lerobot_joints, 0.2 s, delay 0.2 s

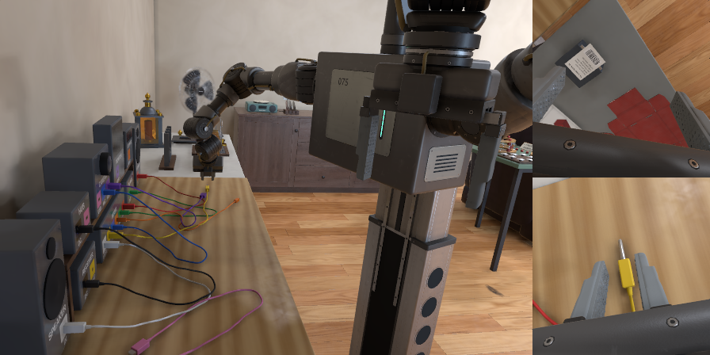R joints 81 87 -125 101 -76 -41 46, 192 -739 59, -25 -62 -74, -93 38 0, 29. L joints 152 50 -132 117 -84 36 165, 414 397 414, 0 0 -100, -34 94 0, 110. Torso joints 782. Base. Camera 768 669 534, -49 -82 -29, -86 50 6
{"right_j1.pos": 81.2, "right_j2.pos": 86.5, "right_j3.pos": -124.9, "right_j4.pos": 100.8, "right_j5.pos": -76.0, "right_j6.pos": -41.0, "right_j7.pos": 46.5, "right_grip.pos": 26, "left_j1.pos": 151.8, "left_j2.pos": 50.1, "left_j3.pos": -132.0, "left_j4.pos": 116.9, "left_j5.pos": -83.8, "left_j6.pos": 36.3, "left_j7.pos": 164.7, "left_grip.pos": 100, "t1.pos": 782.5, "forward.pos": 0.0, "left.pos": 0.0, "turn_left.pos": 0.0}

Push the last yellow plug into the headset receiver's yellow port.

{"right_j1.pos": 78.5, "right_j2.pos": 84.6, "right_j3.pos": -126.1, "right_j4.pos": 98.7, "right_j5.pos": -71.7, "right_j6.pos": -40.6, "right_j7.pos": 46.0, "right_grip.pos": 26, "left_j1.pos": 151.7, "left_j2.pos": 50.0, "left_j3.pos": -132.0, "left_j4.pos": 116.8, "left_j5.pos": -83.7, "left_j6.pos": 36.3, "left_j7.pos": 164.7, "left_grip.pos": 100, "t1.pos": 782.5, "forward.pos": 0.0, "left.pos": 0.0, "turn_left.pos": 0.0}
